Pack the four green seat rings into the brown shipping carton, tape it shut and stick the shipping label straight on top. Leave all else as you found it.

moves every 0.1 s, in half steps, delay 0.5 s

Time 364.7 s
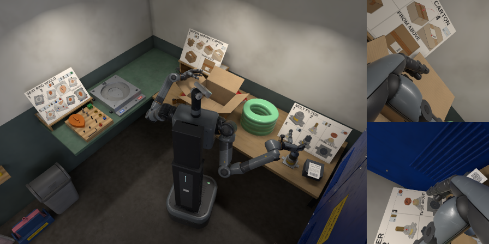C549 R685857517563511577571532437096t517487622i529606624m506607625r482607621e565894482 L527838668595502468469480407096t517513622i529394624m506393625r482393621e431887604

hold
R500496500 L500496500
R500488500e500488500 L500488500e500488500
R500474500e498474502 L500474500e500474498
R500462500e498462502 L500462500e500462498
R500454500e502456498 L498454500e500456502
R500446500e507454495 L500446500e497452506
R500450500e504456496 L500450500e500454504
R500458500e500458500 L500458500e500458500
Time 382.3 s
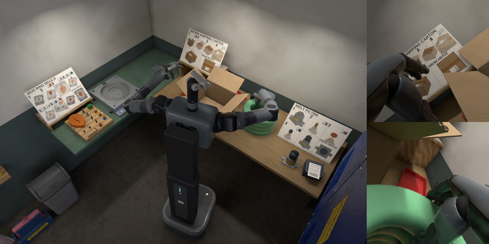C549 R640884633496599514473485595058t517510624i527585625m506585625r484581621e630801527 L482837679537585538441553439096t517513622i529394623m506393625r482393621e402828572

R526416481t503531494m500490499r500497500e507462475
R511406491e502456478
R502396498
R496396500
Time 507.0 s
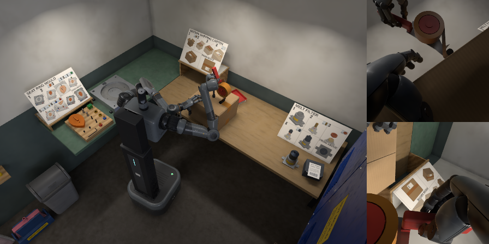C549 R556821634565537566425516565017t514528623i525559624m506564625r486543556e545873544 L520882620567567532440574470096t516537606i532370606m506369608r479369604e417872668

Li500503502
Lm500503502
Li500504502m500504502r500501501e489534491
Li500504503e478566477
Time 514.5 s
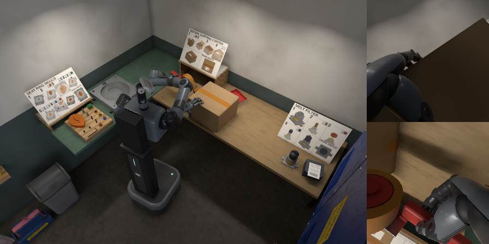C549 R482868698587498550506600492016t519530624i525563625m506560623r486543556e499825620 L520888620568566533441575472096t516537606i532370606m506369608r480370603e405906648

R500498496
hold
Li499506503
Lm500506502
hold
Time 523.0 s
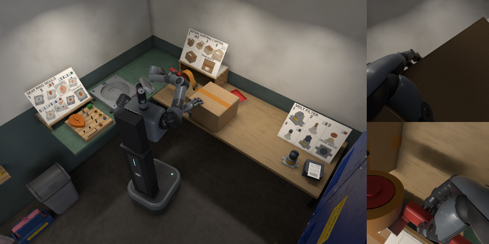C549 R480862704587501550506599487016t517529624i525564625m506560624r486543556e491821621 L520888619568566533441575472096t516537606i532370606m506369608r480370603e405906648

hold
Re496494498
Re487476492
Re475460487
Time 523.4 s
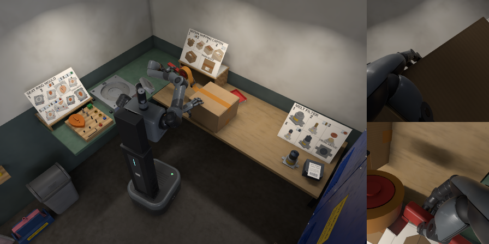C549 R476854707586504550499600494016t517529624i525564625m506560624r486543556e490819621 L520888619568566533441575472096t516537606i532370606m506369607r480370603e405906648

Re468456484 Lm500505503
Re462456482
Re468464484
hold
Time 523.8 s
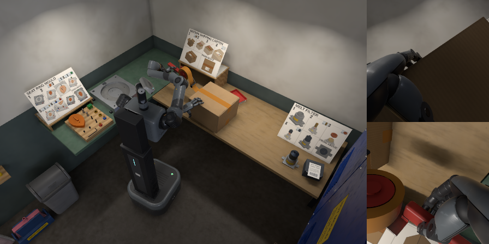C549 R477854707586504550499600494017t517529624i525564626m506561625r486543556e490819621 L520888619568566532441575472096t516537606i532370606m506369607r480370603e405906648

hold
R502500500 Lm500506504
hold
hold
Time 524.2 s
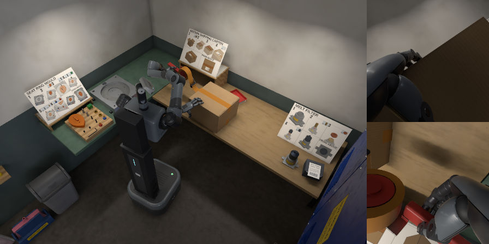C549 R476854707586503550499600494016t517530624i525564626m506561625r486543556e484810617 L520888619568566533441575472096t516537606i532370606m506369607r480370603e405906648

R515490488509502507500 Lm500506503
R529480477518502518500
R536474470522500523500e567458455
R536474470522500523500e566464451
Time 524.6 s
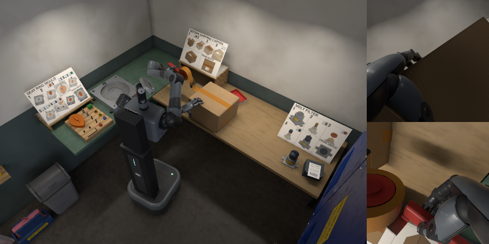C549 R476854707586504550499600494016t517530624i525564626m506561625r486543556e482807617 L520888619568566533441575472096t516537606i532370606m506369607r480370603e405906648

R533476472522502523500e564470449
R533476472520502522500
R533476472520500522500t499528489i498477491
R533476472522500523500
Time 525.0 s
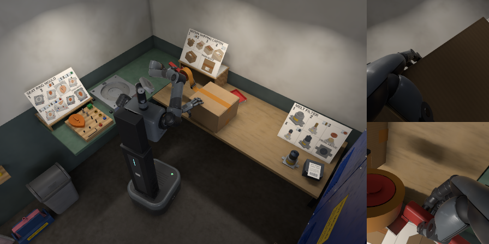C549 R479852704586506550492600502016t517530624i525564626m506561625r486543556e488804613 L520888619568566532440575472096t516537606i532370606m506369608r480370603e405905648

R533476472522502523500
R533476472522502523500
R535476472520502522500
R535476472520502522500e551504437
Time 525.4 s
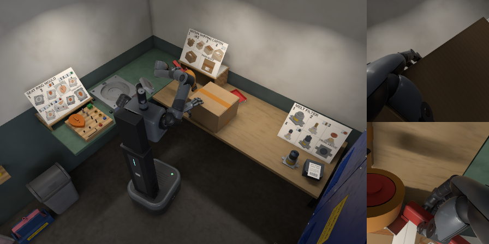C549 R486848699585512551476596517016t517530624i525564626m506561625r486543556e502797603 L520888619568566533441575472096t516537606i532370606m506369608r480370603e405906648

R533476472522500523500e548506435
R531476471522500523500e548512435 Lm500506502
R533476472522502523500e544516434
R531478473520502520500
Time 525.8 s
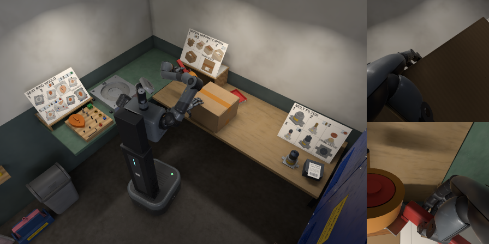C549 R493843693583518553460585533016t517530624i525564626m506561625r486543556e516796590 L520888619568566533441575472096t516537606i532370606m506369608r480370603e405906648

R520486484511500511500 Lm500506503
hold
hold
hold
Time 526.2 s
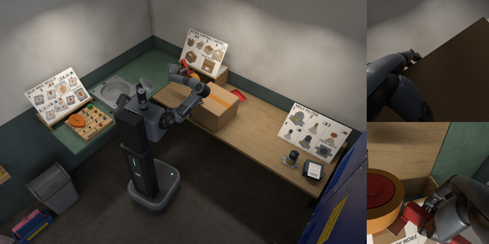C549 R501838685578524557444567548016t517530624i525564625m506561625r486543556e527798576 L520888619568566533441575472096t516537606i532370606m506369608r480370603e405906648

R500498500500502500500
hold
R498504504495502506500
R494516513488504517500t501527490m500491496
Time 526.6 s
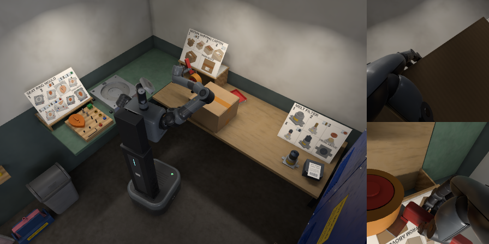C549 R505835682576526559438556555016t516530623i525564625m506561625r486543556e532801568 L520888619568566533441575472096t516537606i532370606m506369607r480370603e405906648

R492522521485506526500
R491524523482508530500
R491522523482508530500 Lm500506504
R492522521483508528500
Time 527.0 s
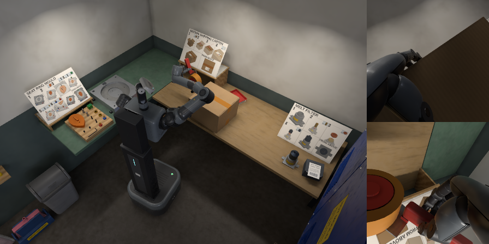C549 R505835682576527559438555555016t516530623i525564625m506561625r486543556e532801568 L520888619568566533441575472096t516537606i532370606m506369607r480370603e405906648

R492524521483508528500
R492524521482508530500
R491524523482508530500e493510529
R493524523482506530500e493512529
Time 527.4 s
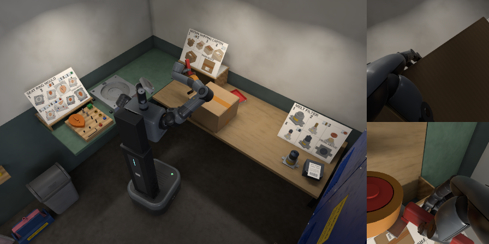C549 R504839685573542554432550553016t516530623i525564625m506561625r486543556e531801573 L520888619568566533441575472096t516537606i532370606m506369607r480370603e405906648

R494528521482506530500e497518530 Lm500506503
R496530522482508530500e498522532
R498534522482508530500t503528489m500492498e498526532
R500538520482508530500e498530532
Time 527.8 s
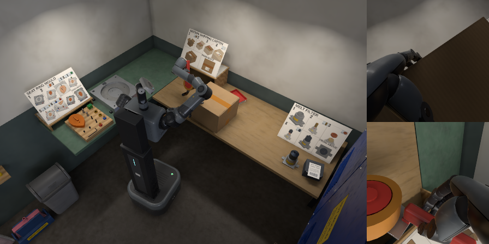C549 R501846690562567541424539552016t515529624i525563625m506561625r486543556e530803580 L520888619568566533441575472096t516537606i532370606m506369608r480370603e405906648

R504544521482508530500e501536530
R508550521482508530500e501540530
R510558519482508530500e500544532
R510562517482508530500e501550530
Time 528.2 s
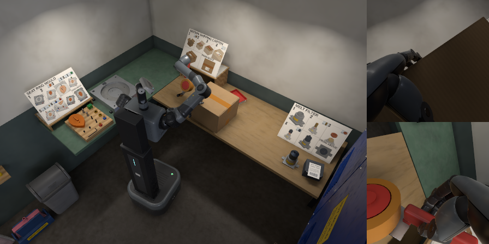C549 R499852694549582531420529552016t515529624i525563625m506561624r486543556e529807587 L520888619568566533441575472096t516537606i532370606m506369608r480370603e405906648

R510564517482508530500t505529490m500491497e498554532
R510564519482508530500e494556534 Li499507505
R508550515487506523500e495546526
R505522507493502511500t506530489e495520511
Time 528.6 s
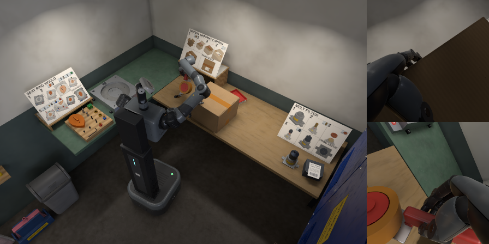C549 R499863698527595516418514555016t514529624i525562625m506561625r486543556e529815594 L520888619568566533441575472096t516537606i532370606m506369608r480370603e405906648

hold
hold
Lm500506502
R500498500t507530489 Li499507504
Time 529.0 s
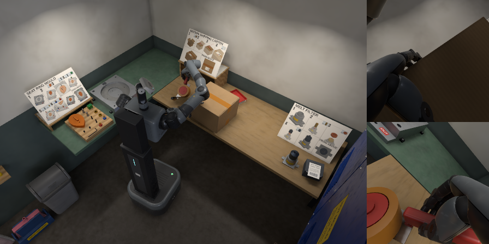C549 R501878702505600503419503559016t514528624i525561625m506561625r486543556e528826601 L520888619568566533441575472096t516537606i532370606m506369608r480370603e405906648

hold
R498498500
R498498500498500502500
hold
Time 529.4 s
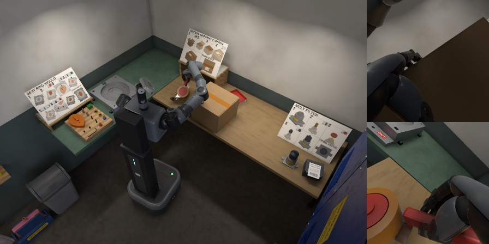C549 R501881702500600500419500559016t514528624i525561625m506561625r486543556e528829602 L520888619568566533441575472096t516537606i532370607m506369608r480370603e405906648

hold
R496516496t508530489 Lm500506503
R495534491498498500500 Li499506504
R500542496
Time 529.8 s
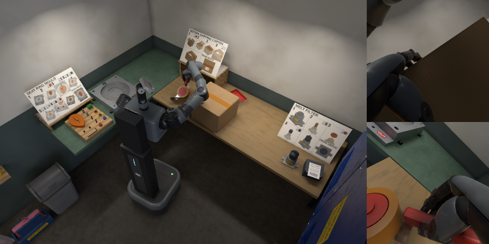C549 R501881702500600500419500559016t514528624i525561625m506561625r486543556e528829602 L520888619568566533441575472096t516537606i532370606m506369607r480370603e405906648

R507542507498498502500
R510544517 Lm500505503
R512548521e481524522
R514548522
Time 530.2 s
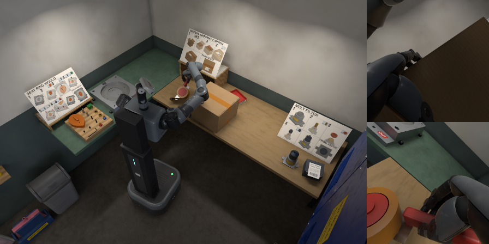C549 R500884702500600500419500559016t515528624i525561625m506561625r486543556e528829602 L520888619568566533441575472096t516537606i532370606m506369607r480370603e405906648

R514544522 Lm500506504
R512540515
R509538511
R505536509
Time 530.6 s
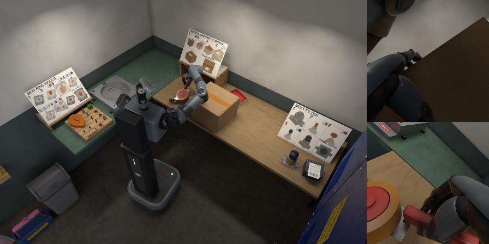C549 R502893704499600500419500558016t516527624i525561625m506560625r486543556e528835604 L520888619568566533441575472096t516537606i532370606m506369607r480370603e405906648

R503536508
R505534509 Lm500506503
R505536507
R505534509t504532488i499482493m499494497
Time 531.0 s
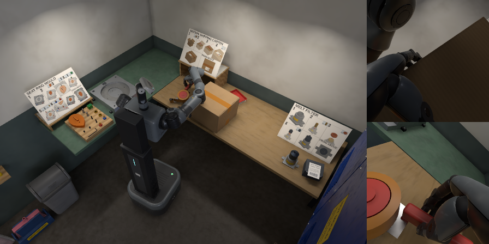C549 R504903708499600499419499558016t517527624i525560624m506560625r486543556e524841609 L520888619568566533441575472096t516537606i532370606m506369608r480370603e405906648

R505532509502500496500t503524492i499486495m500495498
R504520504t501508498i500495498m500498499
Rt500499500i500499500m500501500
Rt500498500i500501500m500501500
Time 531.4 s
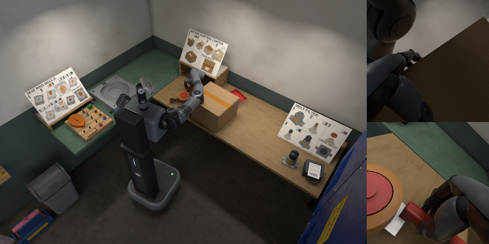C549 R505910709499600499419500558016t517527624i525560624m506560625r486543556e521846612 L520888619568566533441575472096t516537606i532370606m506369608r480370603e405906648

Rt500498500i500501500m500502500 Li499506505
R504506500500500500500t500497500i500502500m500502500
Rt500495500i500505500m500507500r500499502
Rt500492499i501511499m500512499r500499505 Lm500506502
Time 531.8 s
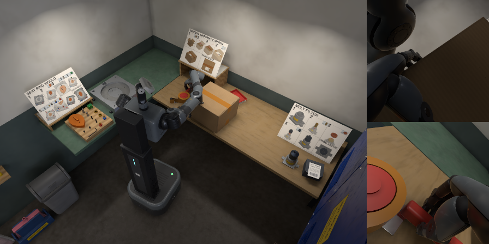C549 R506915710500600500419500558017t518527624i525562625m506560625r486543556e519850613 L520888619568566533441575472096t516537606i532370606m506369608r480370603e405906648

Rt499489499i501516499m500516499r500499505
Rt499491500m500514500r500499505 Li499507504
Rt499494500i501508500m500508500r500499505
Rr500499505
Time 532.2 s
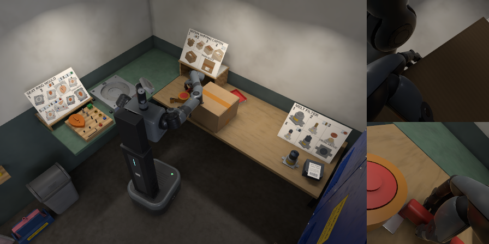C549 R506916710500600500419500558023t518524624i525564625m506563625r486543556e519850613 L520888619568566533441575472096t516537606i532370607m506369608r480370603e405906648

Rr500499504
Li499506504
hold
hold
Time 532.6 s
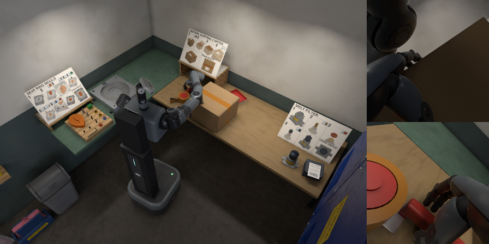C549 R506916710500600500419500558047t517515623i526578624m506578625r487542561e519850613 L520888619568566533441575472096t516537606i532370607m506369607r480370603e405906648

R500500500e500492500 L502508504
R500494500e498486502 L502502504i499507503e500494498
R500480502e498478502 L502490504m500505503e500482498
R500468502e498468502 L500476504e500470498
R500458500e500460500 L500462502i500502502e500462498
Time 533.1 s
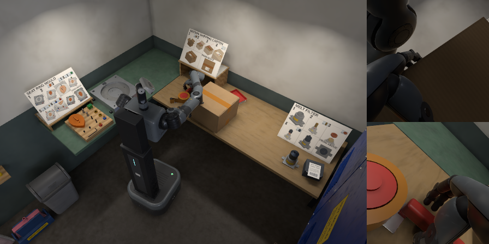C549 R506916710500600500419500558052t517512624i527581624m506581625r487540567e519850613 L520888619568566533441575472096t516537606i532370606m506369607r480370603e405906648

R500448498e502454498 L500448500i500497499m500497499e504456498
R500448498e502454498 L500448500i501494498m500495498e504454500
R500454500e500456500 L500452500i501495497e502456500
R498460500e500458500 L500456500e500458500
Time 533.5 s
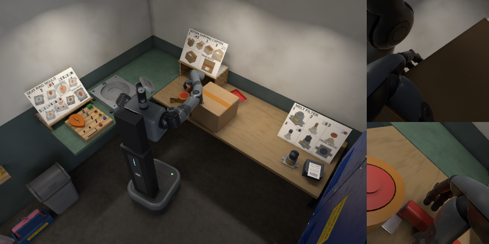C549 R506913711500600500419500558052t517512624i527581624m506581625r487540567e519847613 L521886620567567532440575471096t516537606i531375608m506373609r480370603e405904648

R498460500e500458500 L500458500m500499499e500458500
R500460500e500460500 L498460500e500458500
R500458500e500460500 L498460500e500458500
R500460500e500460500 L500460498e500460500
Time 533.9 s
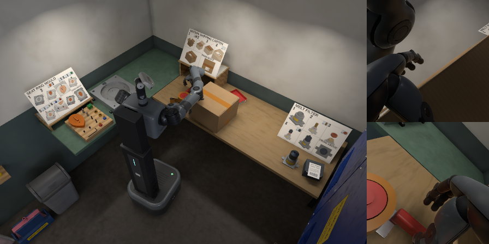C549 R506902710500600500419500558052t517512624i527581624m506581625r487540567e519838613 L520876620567567532440574471096t516537606i532372608m506370609r480370603e406895648

R500460500e500460500 L500460500e500460500
R500460500e500460500 L500460500e500460500
R500462500e500460500 L500462500e498460500
R500462500e500460500 L500460500e498460500
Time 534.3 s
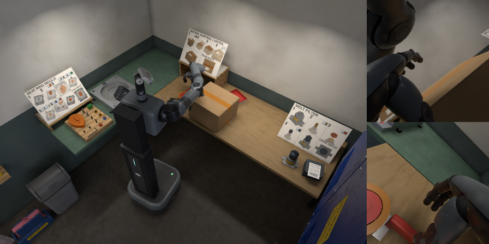C549 R506893711500600500419500558052t517512624i527581624m506581625r487540567e519828613 L520867620567567532440574471096t516537606i532370606m506369608r480370603e406886648

R500466500e498462500 L500464500e498460500
R500476500e498468502 L500476500e496464500
R500488500 L500490500
hold
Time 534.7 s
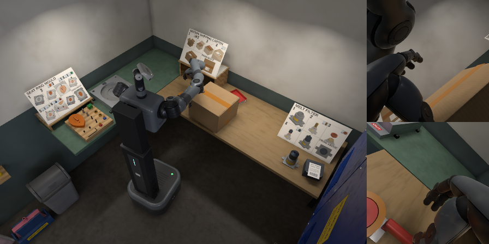C549 R506885711500600500419500558052t517512624i527581624m506581625r487540567e519820613 L520859620567567532439574471096t516537606i532370606m506369607r480370603e406877648

hold
hold
hold
R492454485504502504500 Lt500498501i500501501m500502501r500501502
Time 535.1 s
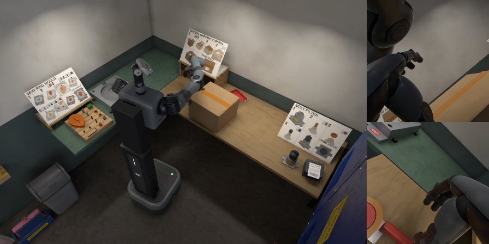C549 R506878710500600500419500558052t517512624i527581624m506581625r487540567e519812613 L520851620567567532439574471096t516537606i532370606m506369607r480370603e405868648

R483414472507502507500m500501500 Lm500501501r501505505
R480398466507502509500e552438448 Lt500492506i500505503m500503502
R478404467507504511500 Lt500496503i499504504m500504504
R475410473507504511500 L495504507500498502500t500499501i500501501m500500501r500502502
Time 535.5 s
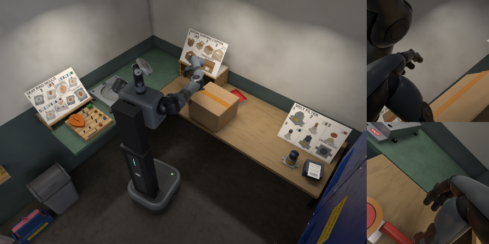C549 R506878711500600500419500558052t517512624i527581624m506581625r487540567e519811613 L521852620567567532439574471096t516537606i532370606m506369607r480370603e405868648

R470418477507502511500i500501500 L490512521498496504500t500496503i500502502m500502501r500502502
R468426478509502511500e520462466 L482522536493494505500t500500501m500502502
R466432480509504511500t500499500m500501500e518468466 L476528550491492507500t500498501i500501501m500502501r500502502
R466440480509504511500e516476470 L471530557491490509500t500493504i500505503m500503502
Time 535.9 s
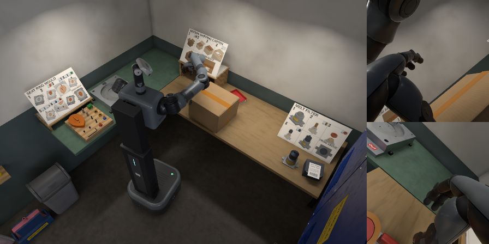C549 R503861706495600505420493559053t517512624i527581624m506581625r487540567e528803606 L521852620567567532439574471096t517532609i531373608m506371609r480374608e405868648

R464448482509504511500 L469530565493490509500t500499502i500504503m500504503r500502502
R466454484509504511500 L466528569491490509500t500498502i500501500m500501500r500502501
R468464484509502511500t500499500i500501500 L464526572491488509500t500496503i500502501m500502501r500503502e454498517
R467470486509502511500 L459524576491488511500t500501501i500502502m500503503r500502501e454492519
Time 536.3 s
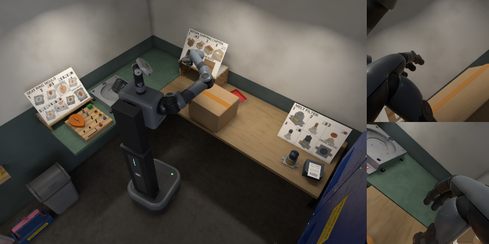C549 R497846701489599511422484560053t517512624i527582624m506582625r487540567e534794596 L518854624564570532438572468096t517530612i531375610m506373611r480376610e402869649

R467476486509504511500m500501500 L457518578491488511500t500499501i500500501m500501501r500502502e452490519
R471482487509504511500 L453514579491488511500t500493503i500504502m500503501e450488516
R476490485509504513500i500501500 L448512583491488511500t500500499i500502502m500503503r500502502e450486516
R479496486511504513500 L446508582489488511500t500499501i500501501m500501501r500502501e450482516
